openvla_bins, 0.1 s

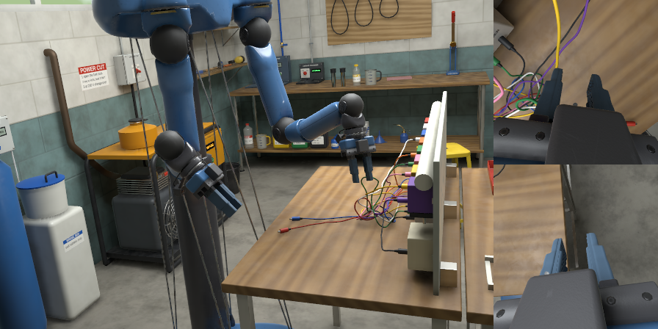R -35 108 1233, 71 70 -4, -32 28 -90, 28. L 353 41 1510, 16 99 -1, -97 15 -19, 34. Base. Camera 681, -10 -96 -27

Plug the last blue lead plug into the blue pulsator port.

128 128 128 128 128 128 77 119 131 140 131 153 135 91 128 128 128
